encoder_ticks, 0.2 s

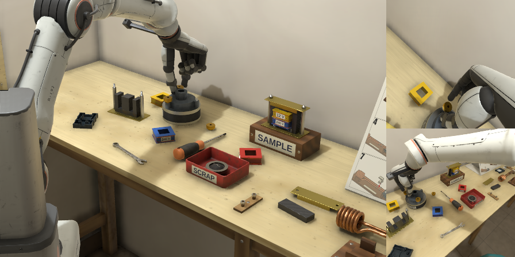R joints 30 31 78 -17 39 0, 714 -376 87, 1 -1 -100, 81 -59 1, 18, tips 21 39 176, 21 95 178, 9 62 105, -14 57 94, -31 56 84. Torso joints 371. Base. Camera -1066 -262 799, 90 -8 -43, -8 -100 1
2394,2398,2939,1859,2491,2050,18,21,39,176,21,95,178,9,62,105,-14,57,94,-31,56,84,371,0,0,2048

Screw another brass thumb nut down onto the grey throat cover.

2395,2398,2940,1862,2490,2051,18,21,39,176,21,96,178,9,62,105,-14,57,93,-30,55,84,371,0,0,2048
